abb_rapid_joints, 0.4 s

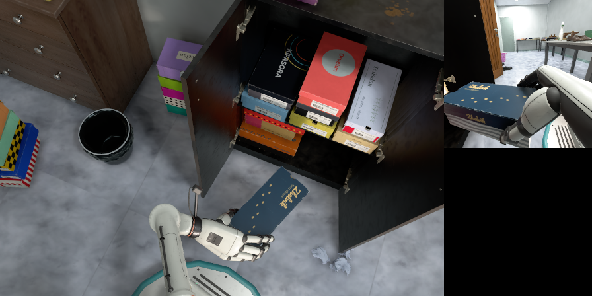R joints -51 -13 133 -96 119 133, 424 62 633, 62 -29 -73, -16 -96 25, 123, tips 21 -7 177, 30 141 179, 5 134 179, -18 134 172, -39 137 151. Torso joints 6. Base. Camera 168 2 1871, 32 22 -92, 58 -82 0
MoveAbsJ [-51.5,-12.6,132.8,-95.9,119.1,132.6], vmax, fine, tool0;
g_MoveTo 123.4;
Set_thumb [20.7,-7.1,177.0];
Set_index [29.8,141.4,179.0];
Set_middle [5.2,133.7,179.1];
Set_ring [-17.7,134.4,172.4];
Set_little [-39.2,137.1,150.8];
Set_torso [5.8];
Set_base [0.0,0.0,0.0];

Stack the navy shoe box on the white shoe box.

MoveAbsJ [-37.3,-13.8,128.3,-96.5,100.3,128.1], vmax, fine, tool0;
g_MoveTo 108.8;
Set_thumb [22.2,22.9,180.1];
Set_index [27.3,122.7,183.0];
Set_middle [7.1,118.6,178.9];
Set_ring [-17.7,135.8,172.4];
Set_little [-39.2,137.3,150.7];
Set_base [-0.2,0.2,0.0];
